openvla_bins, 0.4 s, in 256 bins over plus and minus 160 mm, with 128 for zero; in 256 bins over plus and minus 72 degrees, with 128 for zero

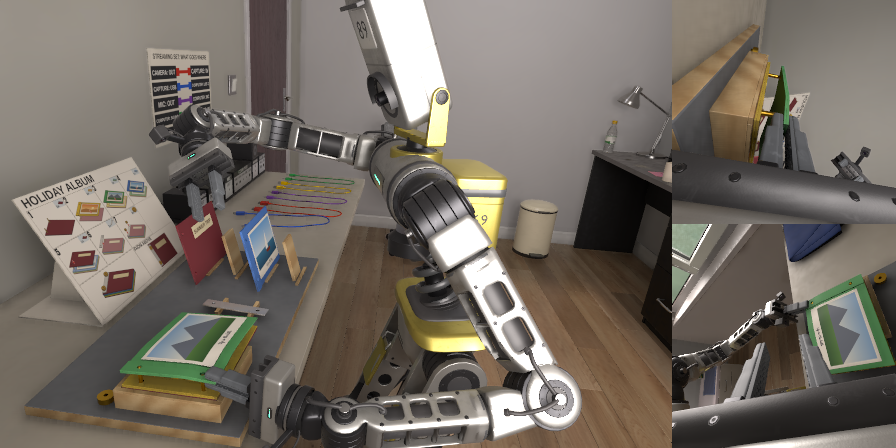R -222 -28 796, 28 81 -51, -87 45 23, 35. L -183 233 691, -93 -22 30, 10 -93 -35, 5. Base. Camera 545, 4 -94 -34

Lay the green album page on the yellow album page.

128 128 130 128 128 129 81 128 130 129 128 128 128 0 128 128 128
